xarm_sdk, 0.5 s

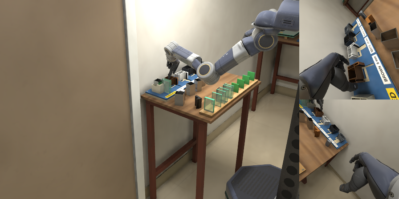R 389 -341 177, 0 0 -100, 97 26 0, 54, tips 15 -1 124, 15 94 125, 6 43 74, -10 40 66, -21 39 60. L 639 170 92, 27 9 -96, -29 96 1, 45, tips 15 -5 125, 15 -87 125, 6 -43 74, -10 -40 66, -22 -39 59. Base. Camera -464 1627 880, 59 -66 -46, -76 -65 -3
right.set_servo_cartesian([388.7, -341.0, 177.5, -179.9, -0.2, 105.2])
right.set_gripper_position(479)
right.move_thumb(15.2, -0.6, 124.4)
right.move_index(14.9, 93.6, 125.2)
right.move_middle(6.4, 43.4, 74.4)
right.move_ring(-10.0, 40.3, 66.0)
right.move_little(-21.1, 39.4, 59.7)
left.set_servo_cartesian([639.4, 170.4, 92.4, 179.4, 16.3, -163.3])
left.set_gripper_position(397)
left.move_thumb(15.4, -5.3, 124.8)
left.move_index(15.0, -86.9, 125.5)
left.move_middle(6.0, -43.5, 73.9)
left.move_ring(-9.7, -40.4, 66.1)
left.move_little(-21.7, -38.7, 59.4)
base.move(0.0, 0.0, 0.0)

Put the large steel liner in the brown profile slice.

right.set_servo_cartesian([388.9, -341.2, 177.4, -179.8, -0.2, 105.1])
right.move_thumb(14.7, -1.2, 124.4)
right.move_index(15.0, 93.6, 125.2)
right.move_middle(6.4, 43.7, 73.7)
right.move_ring(-10.0, 40.4, 65.4)
right.move_little(-21.7, 39.2, 59.0)
left.set_servo_cartesian([585.7, 171.9, 117.8, 179.5, 19.0, -142.6])
left.set_gripper_position(296)
left.move_thumb(15.3, -12.4, 124.7)
left.move_index(15.0, -79.2, 125.4)
left.move_middle(6.0, -43.4, 73.2)
left.move_ring(-9.7, -40.4, 65.8)
left.move_little(-21.4, -39.2, 59.0)
base.move(-0.1, 0.1, 0.0)
